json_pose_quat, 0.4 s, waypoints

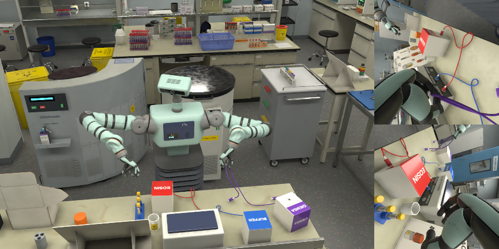R 418 -300 251, 45 -16 -88, 34 94 0, 19, tips 14 17 90, 14 62 92, 5 36 62. L 403 233 238, 48 18 -86, -11 98 15, 0, tips 12 -37 91, 16 -42 92, 6 -38 52. Base. Camera 1918 -198 1427, -86 12 -50, 14 99 -1
{"right": {"position": [0.418, -0.300, 0.251], "rotation": [0.241, 0.166, 0.955, -0.041], "gripper": 0.019, "thumb": [0.014, 0.017, 0.090], "index": [0.014, 0.062, 0.092], "middle": [0.005, 0.036, 0.062]}, "left": {"position": [0.403, 0.233, 0.238], "rotation": [0.252, -0.037, 0.963, 0.085], "gripper": 0.000, "thumb": [0.012, -0.037, 0.091], "index": [0.016, -0.042, 0.092], "middle": [0.006, -0.038, 0.052]}, "base": [0.000, 0.000, 0.000]}

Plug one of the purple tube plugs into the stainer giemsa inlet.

{"left": {"position": [0.417, 0.101, 0.153], "rotation": [0.256, -0.037, 0.962, 0.083], "thumb": [0.019, -0.059, 0.072], "index": [0.022, -0.021, 0.072]}}
